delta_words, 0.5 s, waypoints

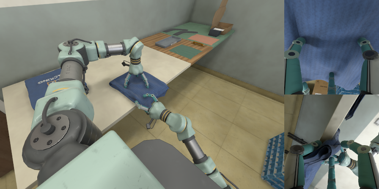R -3 470 406, -71 17 69, -12 -99 12, 57, tips 0 -38 146, 31 18 146, -31 18 146. L -37 466 574, 0 100 0, 0 0 100, 142, tips 0 82 147, 71 -41 146, -71 -41 147. Base. Head 45 45. Camera 1287, 0 71 70, 100 0 0

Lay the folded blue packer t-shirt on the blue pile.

R right 2 up 4 near 2 tipaway 0 open 4t500499500i503502500m497502500 L down 4 tipaway 0t500499500i497500501m501500500 B500500500 E500500
